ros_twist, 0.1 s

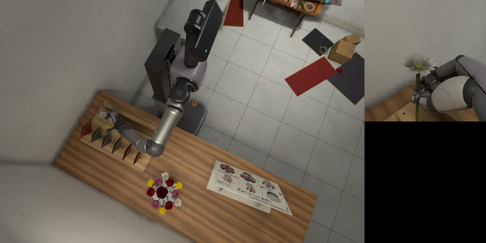R -337 -396 146, -80 -30 -53, -42 90 14, 0, tips 13 34 105, 18 47 105, 3 44 106, -11 40 102. Base. Camera 231 -488 1427, -9 21 -97, 90 44 1

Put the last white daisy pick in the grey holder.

twist: {linear: {x: 0.048, y: -0.067, z: 0.179}, angular: {x: -0.06, y: -0.08, z: 0.23}}
gripper: {position: 0.000}
thumb: {thumb_x: 0.000, thumb_y: 0.000, thumb_z: 0.000}
index: {index_x: 0.000, index_y: 0.000, index_z: 0.000}
middle: {middle_x: 0.000, middle_y: 0.000, middle_z: 0.000}
ring: {ring_x: 0.000, ring_y: 0.000, ring_z: 0.000}
cmd_vel: {linear: {x: 0.000, y: 0.000}, angular: {z: 0.00}}
